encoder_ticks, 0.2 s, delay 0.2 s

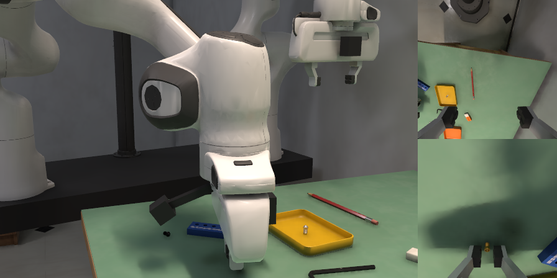R joints 4 48 15 86 -15 48 -43, 742 -154 21, 0 0 -100, -93 37 0, 16. L joints 16 -3 2 130 0 54 18, 543 197 225, 0 0 -100, 0 100 0, 80. Camera 1219 -450 294, -86 47 -21, 48 88 0
2098,2597,2223,3023,1876,2595,1556,16,2233,2009,2075,3525,2050,2658,2258,80

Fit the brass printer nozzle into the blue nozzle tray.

2097,2593,2224,3025,1877,2597,1556,0,2233,2009,2075,3525,2050,2658,2258,80
